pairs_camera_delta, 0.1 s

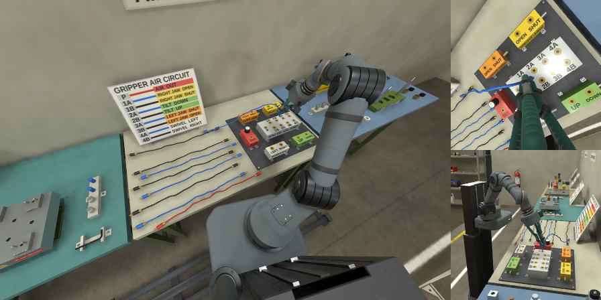R 308 -221 836, -22 22 95, 89 -35 28, 11. Base. Head -13 55. Camera 715, 0 -57 -82

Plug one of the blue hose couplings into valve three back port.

position x=+41 y=-13 z=+17 rotation rx=+2.3 ry=-6.6 rz=+8.4 grip=-11 | base forward=+0 left=+0 turn_left=+0.0
